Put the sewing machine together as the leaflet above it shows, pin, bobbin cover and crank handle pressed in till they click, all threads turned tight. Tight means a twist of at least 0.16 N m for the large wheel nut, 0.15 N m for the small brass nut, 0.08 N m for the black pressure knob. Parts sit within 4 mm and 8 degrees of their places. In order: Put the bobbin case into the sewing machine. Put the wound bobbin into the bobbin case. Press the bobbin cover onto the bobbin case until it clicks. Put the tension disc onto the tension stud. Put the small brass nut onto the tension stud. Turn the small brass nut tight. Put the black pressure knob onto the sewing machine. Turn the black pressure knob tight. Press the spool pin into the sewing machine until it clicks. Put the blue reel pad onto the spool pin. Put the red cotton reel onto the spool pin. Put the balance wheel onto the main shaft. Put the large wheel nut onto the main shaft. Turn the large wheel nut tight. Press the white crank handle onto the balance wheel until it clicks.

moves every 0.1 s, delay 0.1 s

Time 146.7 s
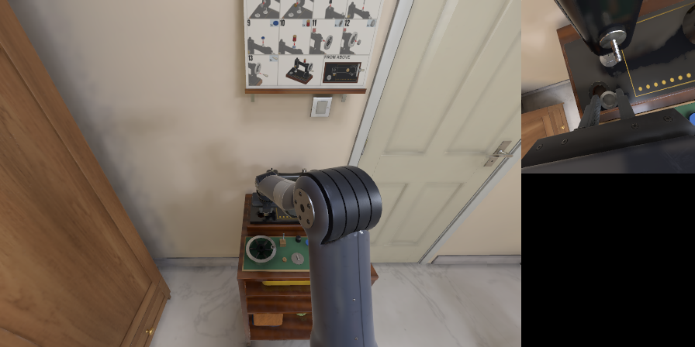C533 R503642394501592539600500499030e523548299 E500532

R493499507
hold
R501498499
hold
hold
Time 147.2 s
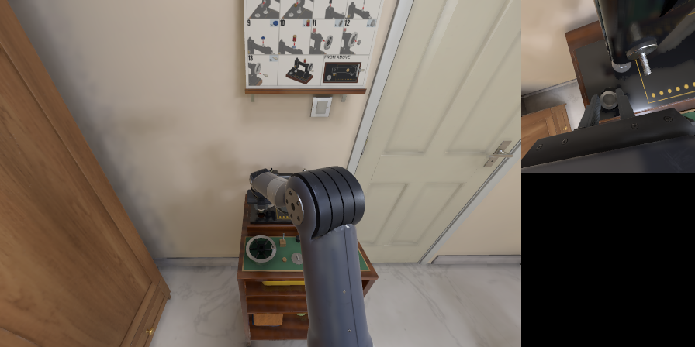C533 R500642396501592540600500499030e522548301 E500532

hold
hold
R501498499
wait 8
R501507499
R501514498
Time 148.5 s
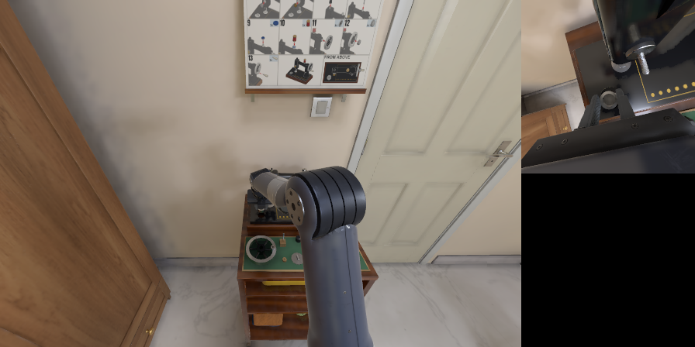C533 R500642396501592540600500499030e522549301 E500532

R500514498
R500510498501499500500
R501507499
R501505500
R501504499
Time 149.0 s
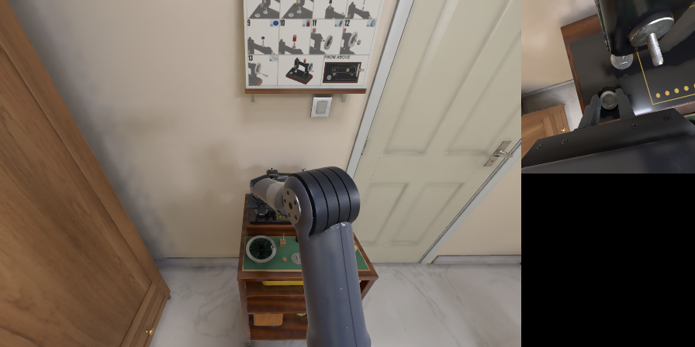C533 R500648396500591540600500500030e521550303 E500532

R500503499
R500502499
hold
R501499499
hold
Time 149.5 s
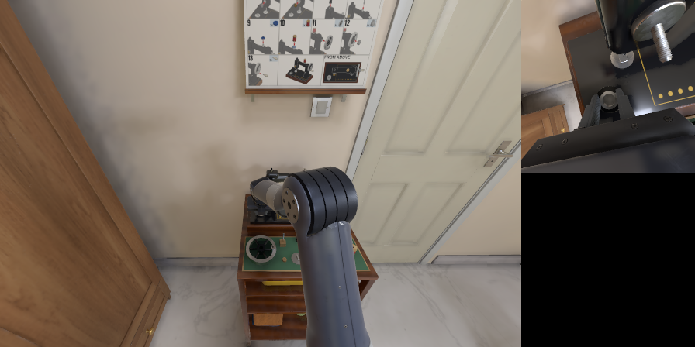C533 R500650396500591540600500500030e521550304 E500532

R501499499500500500510
R501499499500500500506
hold
hold
hold
